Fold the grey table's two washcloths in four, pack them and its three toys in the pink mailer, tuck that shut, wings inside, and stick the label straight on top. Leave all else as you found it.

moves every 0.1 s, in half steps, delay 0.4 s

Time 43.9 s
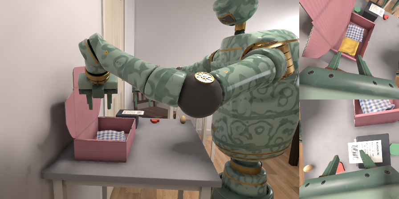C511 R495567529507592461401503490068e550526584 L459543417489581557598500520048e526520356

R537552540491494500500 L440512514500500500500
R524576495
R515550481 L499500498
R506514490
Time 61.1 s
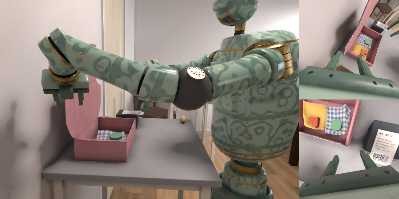C511 R496566503477595479450506586065e541522578 L441538405479571568596500529050e522517361

R595500581493452508500
R594500579493452508500
R595500581493452508500
R596502582493452508500
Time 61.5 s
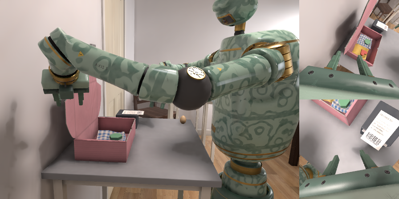C511 R516566521481592466422507563062e571516597 L441538405479571568596500529050e522517361

R595504581493450508500e605418482
R588512571493452508497e581448478
R563546529495466507500
R535574490497484504500
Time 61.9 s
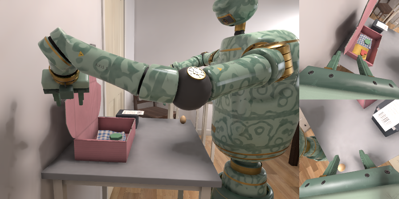C511 R537566538489589455405504531062e600495600 L441538405479571568596500529050e522517361

R516552483500494500500
R506516495
hold
hold
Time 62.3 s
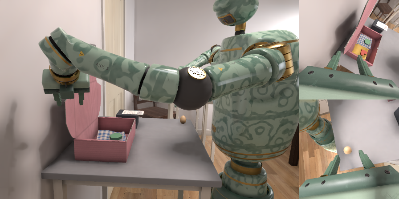C511 R551576545497586449400500506059e608491599 L441538405479571568596500529050e522517361

R500500500
hold
hold
R500532482
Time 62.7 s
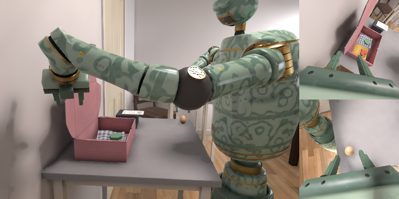C511 R552578544497586450400500505059e607491599 L441538405479571568596500529050e522517361

R499562467
R498558468
R499540476500500500460
R500522487500500500460
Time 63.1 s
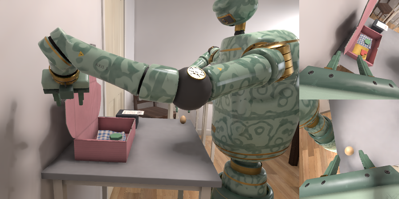C511 R552579544497587450400500505059e607491599 L441538405479571568596500529050e522517361

R500508496500500500460
R503502501500500500465
R503502501
hold
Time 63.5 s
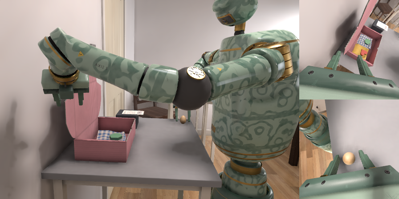C511 R551591537498586450400500505045e599500601 L441538405479571568596500529050e522517361

hold
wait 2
R503476516
R503446534
R503418547
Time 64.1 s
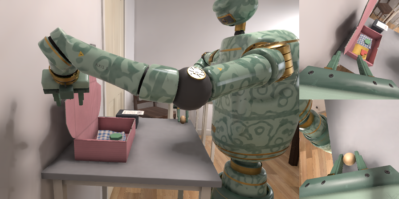C511 R551591537498586450400500505034e598500601 L441538405479571568596500529050e522517361

R503406552500500500500e566446481
R492402544500504500500
R476410527500512500500
R447444483500526500500
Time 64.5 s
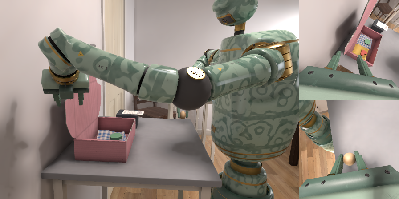C511 R551583542498586450400500505034e602496600 L441538405479571568596500529050e522517361

R421478443500540500500
R410494424498544501500
R408498420498546501500
R410498419498546501500
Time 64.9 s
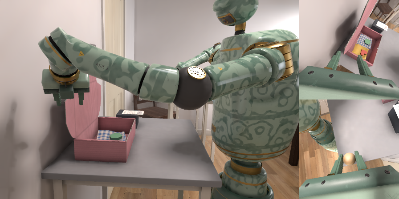C511 R545563548492587451401500516034e612486597 L441538405479571568596500529050e522517361

R410498419499546503500
R408498420499546503500
R409496422499546503500e370590461
R409496422499546503500
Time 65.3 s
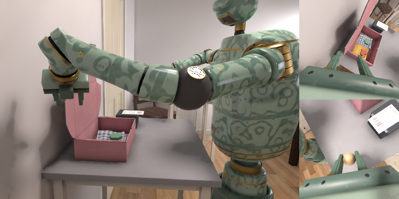C511 R526563531477587456412501548034e592501601 L441538405479571568596500529050e522517361

R409498422499546503500
R409498422500546500500
R411498423500546500500
R413500422501546502500
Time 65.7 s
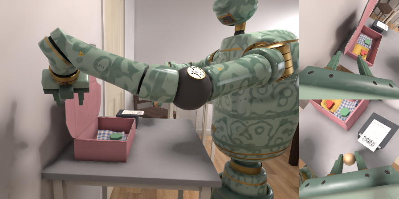C511 R508563516465587465430501571034e572518597 L441538405479571568596500529050e522517361

R413500422501546502500
R416498423499544503500
R414500424499544503500
R411516432501542502500
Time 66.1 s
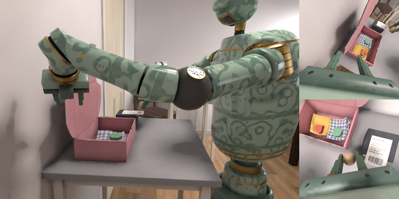C511 R488563499455587479459501591034e544528578 L441538405479571568596500529050e522517361

R412534443501536502500
R419556466499522503500
R425576488
R435582498
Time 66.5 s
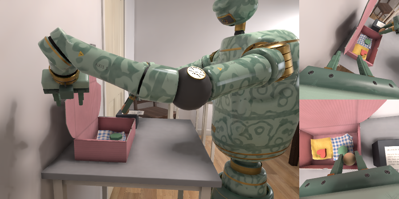C511 R469564483451587496492500600034e526529553 L441538405479571568596500529050e522517361

R445576502
R459558502
R472544502
R487522504
